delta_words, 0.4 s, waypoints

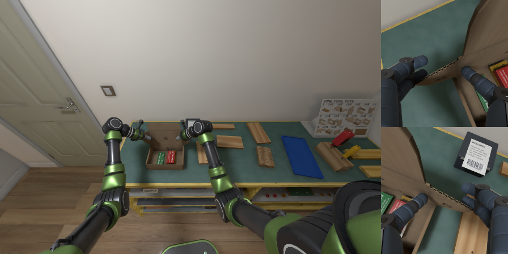R -35 660 582, -15 76 64, 89 -18 42, 49, tips 0 -33 145, 12 33 147, -12 33 147. L -284 660 585, 16 76 63, 88 18 -43, 49, tips 0 34 145, 12 -33 147, -12 -33 147. Base. Camera 840, 0 71 70, 100 0 0

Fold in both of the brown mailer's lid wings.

R left 7 up 13 near 19 tipnear 12 cw 36 tipleft 22 close 11t500507500i500492500m500499500 L right 6 up 12 near 20 tipnear 12 ccw 36 tipright 22 close 11t500493500i500508500m500501500 B500500500
